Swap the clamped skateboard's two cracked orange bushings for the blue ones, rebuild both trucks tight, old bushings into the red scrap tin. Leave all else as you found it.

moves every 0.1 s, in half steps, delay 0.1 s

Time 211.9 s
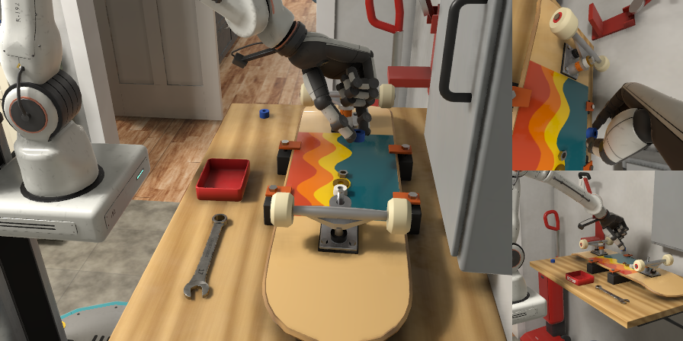C530 R538612471536581454577502564007t522546676i523586678m510564590r486561580l469559573e399512493

R417506394
R424518404
R435536419
R461554449
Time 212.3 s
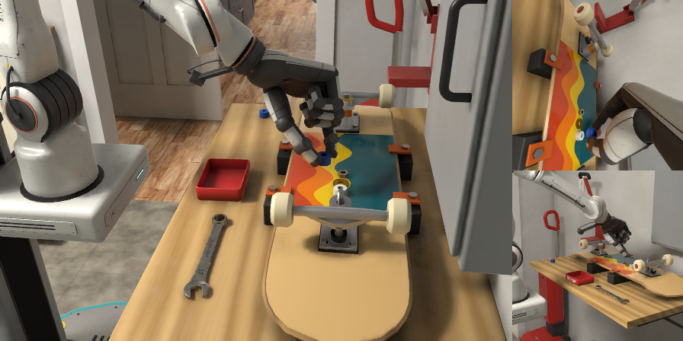C530 R523613453536582455577502564007t522546676i522586678m510564590r486561580l469559572e392512494

R487562480
R498554496
R499532498t502508498i501493498m500501499r499500499
Rt502509497i501492498
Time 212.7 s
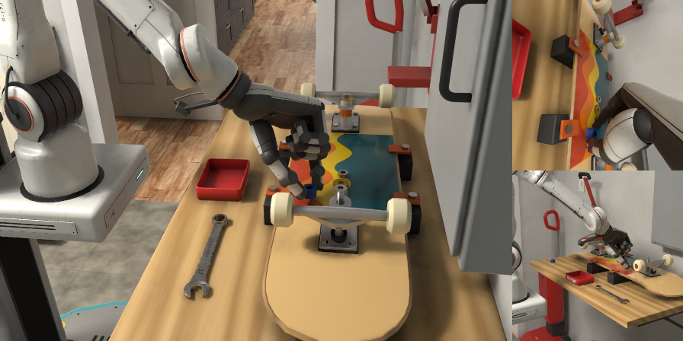C530 R518625447535582454577503564007t522546676i522586678m510564590r486561580l469559572e396512492

R497504499t501507498i500495499
Ri501494498
Rt501508498i501493498
Rt501507498i501494498
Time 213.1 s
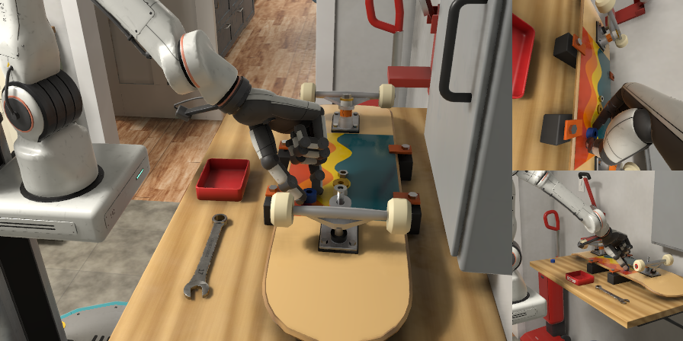C530 R518626447535582454577503563008t522546676i522586678m510565589r485561579l469559572e397512492

Rt500502500i500498500
Rt500499500i500501500l500500501
Rt500499500i500502500l500500501
Rt501499500i500503500l501500500
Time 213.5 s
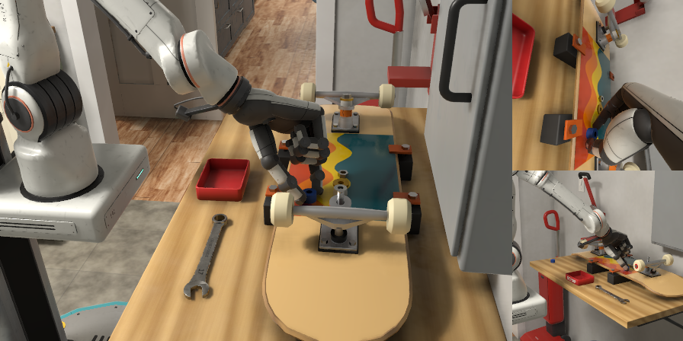C530 R518626447535582454577503563009t521544677i522586678m510565589r485561579l469559572e397512492

Rt501498500l501500500
Rt500495500i499508501m500499502r500499502l501499501
Rt500494500i499509501m500496506r500500505l500500504
Rt500497500i499510501m500496508r500498505l501498504
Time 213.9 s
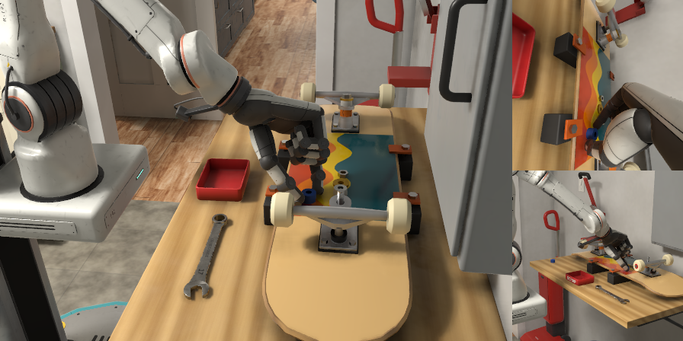C530 R518626446535582454577503563016t522539676i522590677m510563591r485560582l468558574e397512492

Rt500499500i500509501m499499510r500497509l501497508
R500500500i500507501m499500506l501499505
R500486500i500506501r500501505l501500504
R500470500m500500503r500500503l501500502
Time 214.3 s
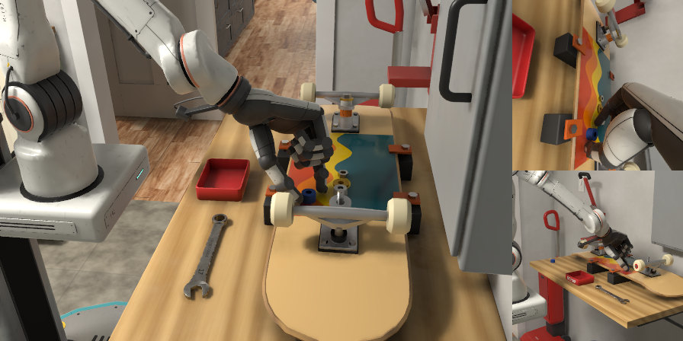C530 R518625447534582454577503563020t522538676i521599678m509561600r485558590l469557581e396512492

R499450498i500498500m500500503r500500503l501500502
R497440499i500495499m500500503l500500502
R499444498m500501503r500499501l501499502
R500456500i500497500r500499501
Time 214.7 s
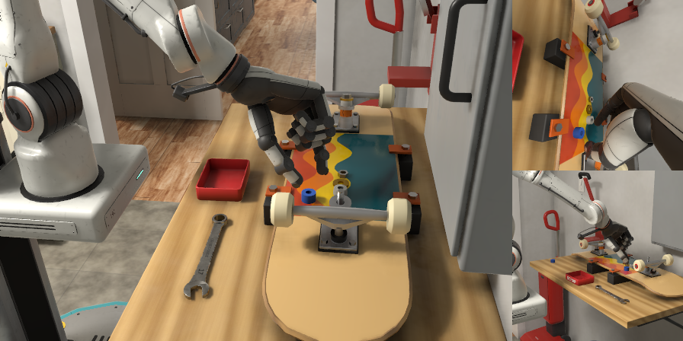C530 R518615446535582454577503564019t522538676i522597678m509560603r486558593l469556584e392512494

R500478500
hold
hold
hold
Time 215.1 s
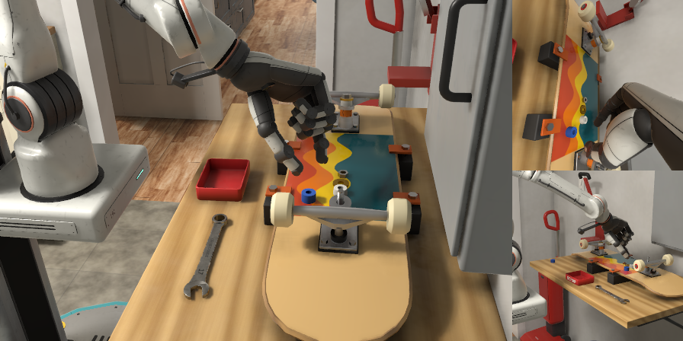C530 R518611446534582454577503563019t522538676i522595678m509561605r486557594l470555585e390512495

hold
Rt500495501i500508501m499500506
Rt499478503i502522503m498503527
Rt499460502i505539502m497531559
Rt500457498i507537498m498577562
Rt501469495i509527495m501573538
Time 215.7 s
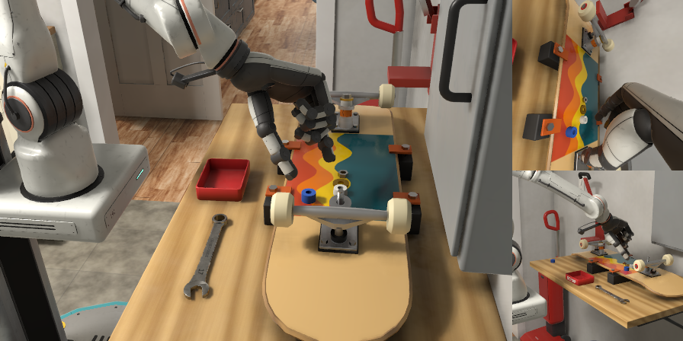C530 R518611446534582454577503563057t521515680i524621682m507567640r486557594l470555585e390512495

Ri507514496m503546509
Rm503521500
Rm501511500
hold
